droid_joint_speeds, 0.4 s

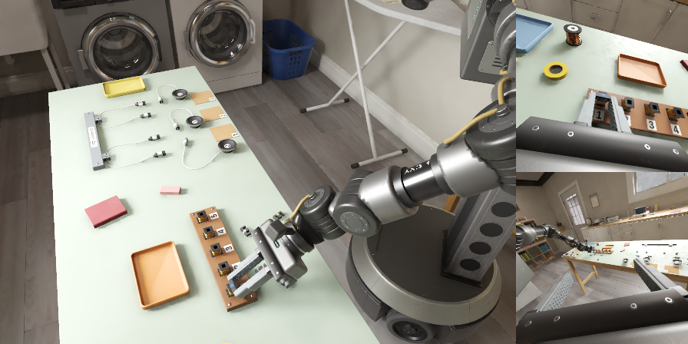R joints 40 43 -21 131 -53 11 -99, 439 -97 315, 15 98 -14, 99 -15 -3, 110. L joints 43 88 -88 96 1 -43 -60, 439 744 30, 58 58 -58, 71 -71 0, 24. Torso joints 719. Camera 258 1101 654, 28 -70 -66, -93 -37 0

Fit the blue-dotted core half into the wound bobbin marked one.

[0.00, 0.00, 0.00, 0.00, 0.00, 0.00, 0.00, 0.00, 0.00, 0.00, 0.00, 0.01, 0.01, -0.01, 0.00, 0.66, 0.000]
